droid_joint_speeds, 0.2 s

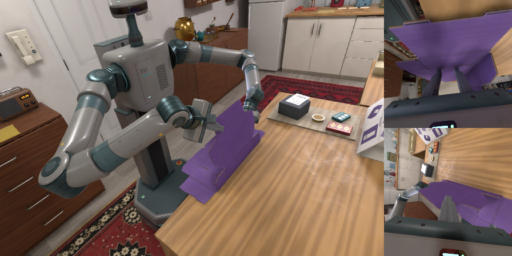R joints 70 51 -58 116 106 -65 58, 553 -90 1040, 6 74 -67, 5 -67 -74, 0. L joints 62 55 -87 112 109 -38 125, 509 107 819, 0 -80 -60, 100 -1 1, 42. Torso joints 667. Base. Camera 897 -593 1488, -56 59 -58, 78 61 -13

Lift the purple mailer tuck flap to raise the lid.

[-0.24, 0.25, -0.03, 0.59, -0.14, 0.22, 0.33, 1.00, 0.00, 0.00, 0.00, 0.00, 0.00, 0.00, 0.00, 0.67, 0.001, 0.000, 0.000, 0.00]
